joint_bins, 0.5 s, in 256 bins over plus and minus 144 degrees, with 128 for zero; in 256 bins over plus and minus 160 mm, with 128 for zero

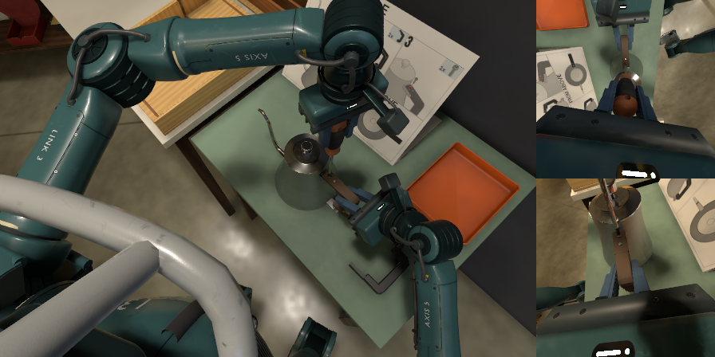R joints 9 23 -16 115 -121 73 -38, 436 -80 122, 32 72 -61, 92 -40 0, 22. L joints 99 7 -85 79 -82 98 -58, 461 -31 307, -1 0 -100, -76 66 1, 31. Torso joints 406. Base. Camera 181 -96 782, 32 26 -91, 42 -90 -11

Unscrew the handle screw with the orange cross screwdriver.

128 128 128 128 128 128 128 0 130 129 125 129 130 126 184 0 128 128 128 128
